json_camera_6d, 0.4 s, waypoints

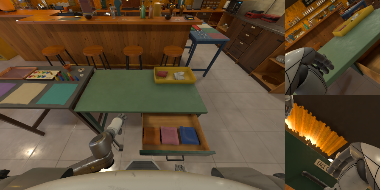R 235 502 646, 0 -51 86, 0 -86 -51, 30, tips 15 28 134, 25 74 135, 6 74 135, -11 75 131. L -130 207 647, 8 39 92, -24 90 -36, 85, tips 10 -1 134, 25 -103 135, 6 -101 135, -11 -102 131. Base. Head 0 50. Camera 1515, 0 -64 -77
{"right": {"position": [0.235, 0.502, 0.646], "rotation": [-1.000, -0.002, 0.000, 0.002, -0.858, -0.514], "gripper": 0.030, "thumb": [0.015, 0.028, 0.134], "index": [0.025, 0.074, 0.135], "middle": [0.006, 0.074, 0.135], "ring": [-0.011, 0.075, 0.131]}, "left": {"position": [-0.130, 0.207, 0.647], "rotation": [0.969, 0.189, -0.162, -0.236, 0.903, -0.360], "gripper": 0.085, "thumb": [0.010, -0.001, 0.134], "index": [0.025, -0.103, 0.135], "middle": [0.006, -0.101, 0.135], "ring": [-0.011, -0.102, 0.131]}, "base": [0.000, 0.000, 0.000], "head": [-0.002, 0.871]}

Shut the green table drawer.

{"right": {"position": [0.235, 0.502, 0.646], "rotation": [-1.000, -0.003, 0.000, 0.002, -0.858, -0.513], "gripper": 0.030, "thumb": [0.015, 0.028, 0.134], "index": [0.025, 0.073, 0.135], "middle": [0.006, 0.074, 0.135], "ring": [-0.011, 0.075, 0.131]}, "left": {"position": [-0.194, 0.208, 0.653], "rotation": [0.953, 0.228, -0.197, -0.278, 0.917, -0.286], "gripper": 0.080, "thumb": [0.011, -0.005, 0.134], "index": [0.025, -0.101, 0.136], "middle": [0.006, -0.099, 0.135], "ring": [-0.011, -0.099, 0.131]}, "base": [0.000, 0.000, 0.000], "head": [-0.001, 0.871]}
